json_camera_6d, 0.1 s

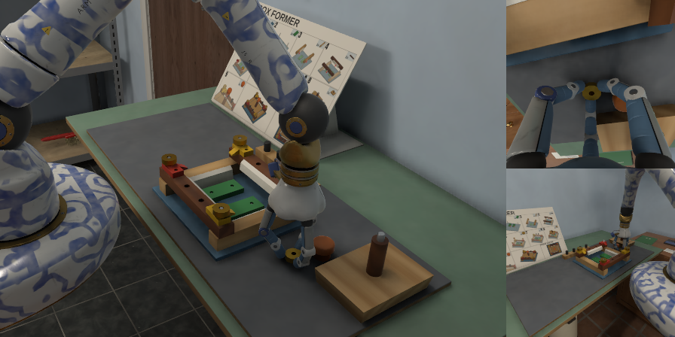R 68 143 904, -3 86 50, 99 9 -10, 24, tips 0 -19 146, 17 10 146, -19 11 147. Base. Camera 609, 3 -86 -51
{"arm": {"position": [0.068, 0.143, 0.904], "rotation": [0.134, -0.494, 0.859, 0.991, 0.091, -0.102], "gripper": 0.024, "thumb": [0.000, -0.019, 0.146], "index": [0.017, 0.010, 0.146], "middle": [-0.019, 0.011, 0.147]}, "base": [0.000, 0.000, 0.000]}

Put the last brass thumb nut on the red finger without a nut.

{"arm": {"position": [0.068, 0.141, 0.903], "rotation": [0.134, -0.494, 0.859, 0.991, 0.091, -0.102], "gripper": 0.008, "thumb": [0.000, -0.006, 0.141], "index": [0.003, 0.002, 0.139], "middle": [-0.003, 0.001, 0.139]}, "base": [0.000, 0.000, 0.000]}
